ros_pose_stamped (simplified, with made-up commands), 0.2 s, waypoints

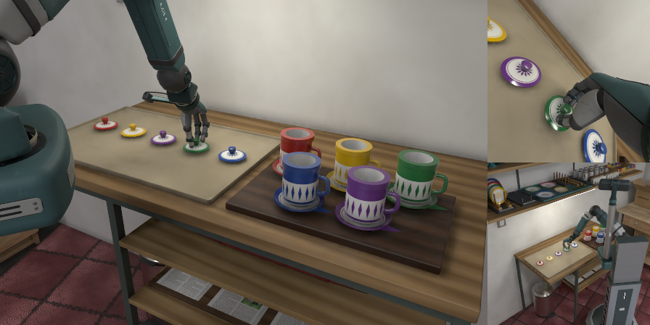R 475 432 35, 0 0 -100, 71 70 0, 29, tips 15 25 124, 21 68 125, 4 69 125. Base. Camera 162 -597 484, 37 82 -44, 91 -41 0
pose: {position: {x: 0.4752, y: 0.4320, z: 0.0354}, orientation: {x: -0.385, y: -0.923, z: 0.002, w: 0.001}}
gripper: {position: 0.0289}
thumb: {thumb_x: 0.0150, thumb_y: 0.0248, thumb_z: 0.1242}
index: {index_x: 0.0210, index_y: 0.0685, index_z: 0.1252}
middle: {middle_x: 0.0039, middle_y: 0.0689, middle_z: 0.1253}
base: {forward: 0.0000, left: 0.0000, turn_left: 0.000}

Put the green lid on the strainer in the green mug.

pose: {position: {x: 0.4752, y: 0.4320, z: 0.0356}, orientation: {x: -0.385, y: -0.923, z: 0.002, w: 0.001}}
gripper: {position: 0.0206}
thumb: {thumb_x: 0.0150, thumb_y: 0.0298, thumb_z: 0.1242}
index: {index_x: 0.0210, index_y: 0.0645, index_z: 0.1252}
middle: {middle_x: 0.0039, middle_y: 0.0639, middle_z: 0.1253}
